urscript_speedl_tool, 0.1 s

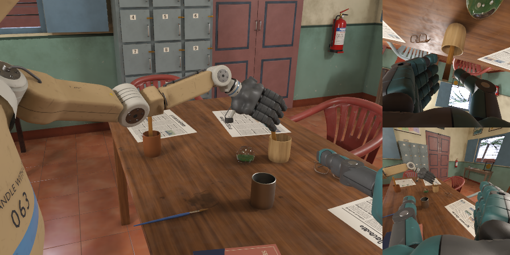R 319 250 483, 22 7 97, 97 -5 -22, 156, tips 0 -96 181, 43 93 184, 14 93 184, -14 93 184, -43 93 184. L 289 413 1176, 76 61 21, -43 23 88, 40, tips 0 34 180, 43 -31 184, 14 -31 184, -14 -31 184, -43 -31 184. Camera 601, 0 36 93, 100 1 0

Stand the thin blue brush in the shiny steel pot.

speedl(in_tool([0.002, -0.003, 0.000, 0.00, 0.00, 0.00]), a=5) # right
rq_move(0) # right
set_thumb([0.000, 0.000, 0.000]) # right
set_index([0.000, 0.000, 0.000]) # right
set_middle([0.000, 0.000, 0.000]) # right
set_ring([0.000, 0.000, 0.000]) # right
set_little([0.000, 0.000, 0.000]) # right
speedl(in_tool([-0.064, -0.024, -0.161, 0.00, 0.00, 0.00]), a=5) # left
rq_move(189) # left
set_thumb([0.000, 0.000, 0.000]) # left
set_index([0.000, 0.000, 0.000]) # left
set_middle([0.000, 0.000, 0.000]) # left
set_ring([0.000, 0.000, 0.000]) # left
set_little([0.000, 0.000, 0.000]) # left
